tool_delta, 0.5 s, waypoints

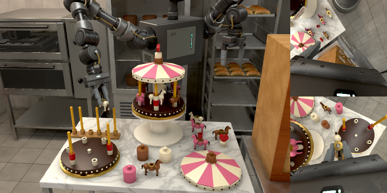R -193 515 1134, 27 88 -39, -83 1 -56, 25. L 404 392 1300, 0 100 0, 83 0 56, 110. Base. Camera 755, -1 40 92, 100 2 0

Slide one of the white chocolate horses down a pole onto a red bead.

R576529536467500560497 L500500500 B500500500
